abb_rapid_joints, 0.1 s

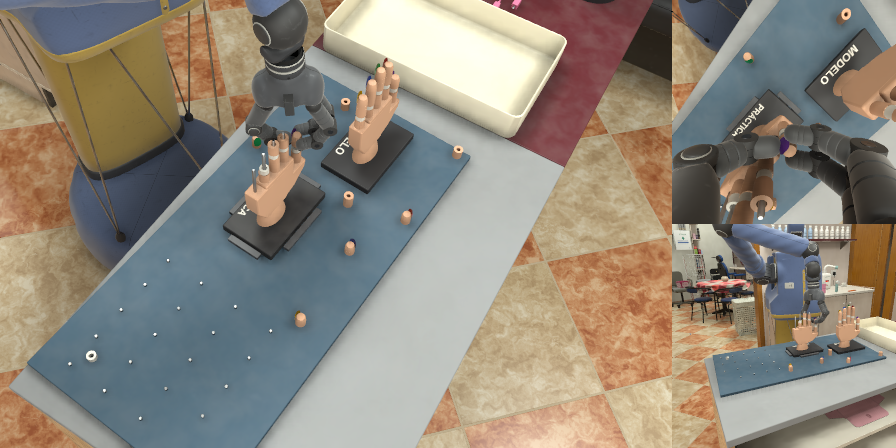R joints 122 20 -111 117 -65 19 131, 645 29 161, 6 5 -100, 56 83 8, 3, tips 0 -14 158, 15 9 159, -15 12 160. Torso joints 613. Camera 1225 -416 1101, -37 36 -85, 63 78 6
MoveAbsJ [122.4,19.8,-110.9,117.2,-65.4,18.7,131.1], vmax, fine, tool0;
g_MoveTo 2.8;
Set_thumb [0.0,-14.4,157.5];
Set_index [15.2,9.4,159.0];
Set_middle [-15.2,12.4,159.5];
Set_torso [612.6];

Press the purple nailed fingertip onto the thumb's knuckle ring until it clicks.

MoveAbsJ [122.1,19.7,-111.0,117.2,-65.3,18.4,131.1], vmax, fine, tool0;
g_MoveTo 0.0;
Set_thumb [0.0,-5.4,153.5];
Set_index [15.2,3.5,157.0];
Set_middle [-15.2,3.5,155.6];
